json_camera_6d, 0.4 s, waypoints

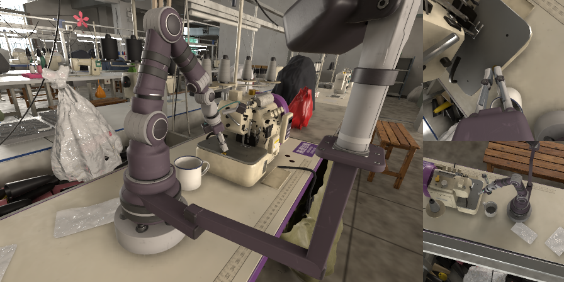R 37 13 676, 29 68 68, 37 58 -73, 5. Camera 391, 4 -93 -37
{"arm": {"position": [0.037, 0.013, 0.676], "rotation": [0.884, -0.460, 0.084, 0.369, 0.576, -0.729], "gripper": 0.005}}

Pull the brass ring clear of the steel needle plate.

{"arm": {"position": [0.037, 0.013, 0.677], "rotation": [0.852, 0.139, -0.505, -0.436, 0.722, -0.537], "gripper": 0.024}}
